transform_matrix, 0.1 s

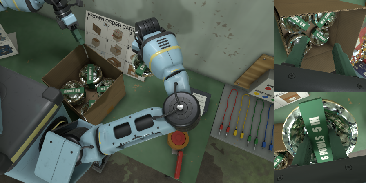R 447 -303 333, 1 -1 -100, -11 -99 1, 31. L 427 20 344, -23 -44 -87, -41 -76 49, 48. Base. Camera 13 -460 1054, 37 17 -91, 41 -91 0
right matrix: 0.993 -0.114 0.011 0.447 -0.114 -0.993 -0.009 -0.303 0.012 0.007 -1.000 0.333; gripper: 0.031
left matrix: 0.880 -0.415 -0.233 0.427 -0.476 -0.764 -0.435 0.020 0.002 0.493 -0.870 0.344; gripper: 0.048
base: 0.000 0.000 0.000

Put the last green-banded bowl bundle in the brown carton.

right matrix: 1.000 0.022 0.004 0.399 0.022 -1.000 -0.001 -0.257 0.004 0.001 -1.000 0.335; gripper: 0.026
left matrix: 0.880 -0.414 -0.234 0.427 -0.476 -0.765 -0.434 0.020 0.000 0.493 -0.870 0.342
